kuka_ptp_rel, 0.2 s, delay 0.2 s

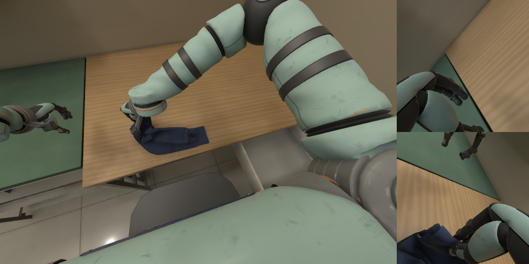R joints 108 27 -104 106 -147 51 -109, 439 104 879, 3 3 -100, 71 70 4, 1, tips 13 30 105, 18 43 106, 2 44 105. L joints 80 94 -87 130 64 -59 91, 463 312 912, 1 0 -100, -100 -1 -1, 44, tips 12 -11 104, 18 -68 105, 4 -68 105. Torso joints 220. Base. Head -17 56. Camera 137 -19 1321, 40 -17 -90, -29 -96 5

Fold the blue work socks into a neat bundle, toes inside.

R: PTP_REL {A1 -2.20, A2 5.61, A3 -0.55, A4 5.67, A5 -4.56, A6 -5.34, A7 -1.88}
R: GRIP(0.0)
L: PTP_REL {A1 -0.02, A2 0.04, A3 -0.01, A4 -0.02, A5 -0.02, A6 0.08, A7 -0.05}
L: GRIP(44.3)
